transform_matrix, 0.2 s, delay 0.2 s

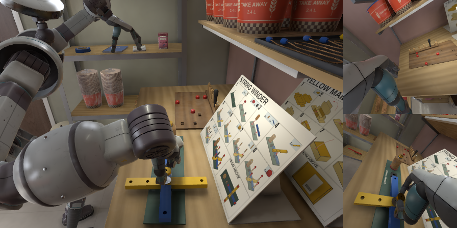R 433 -718 972, 1 1 -100, 71 70 1, 10, tips 24 36 133, 26 77 135, 9 55 79. L 509 15 1203, 0 0 -100, -100 0 0, 119, tips 21 14 152, 30 -130 154, 6 -130 154. Camera 270 -1134 1406, 35 81 -47, 91 -41 -2
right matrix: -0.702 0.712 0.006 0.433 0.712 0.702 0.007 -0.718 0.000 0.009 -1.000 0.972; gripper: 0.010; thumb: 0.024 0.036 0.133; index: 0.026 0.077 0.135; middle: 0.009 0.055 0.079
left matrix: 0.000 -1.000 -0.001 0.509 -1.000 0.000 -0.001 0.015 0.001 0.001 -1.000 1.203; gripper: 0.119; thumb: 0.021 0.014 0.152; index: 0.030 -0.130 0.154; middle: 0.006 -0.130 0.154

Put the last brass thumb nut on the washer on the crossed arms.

right matrix: -0.706 0.708 -0.004 0.430 0.708 0.706 0.002 -0.720 0.004 -0.001 -1.000 0.971; gripper: 0.000; thumb: 0.025 0.043 0.131; index: 0.027 0.071 0.133
left matrix: 0.001 -1.000 0.000 0.508 -1.000 -0.001 0.000 0.015 0.000 0.000 -1.000 1.203
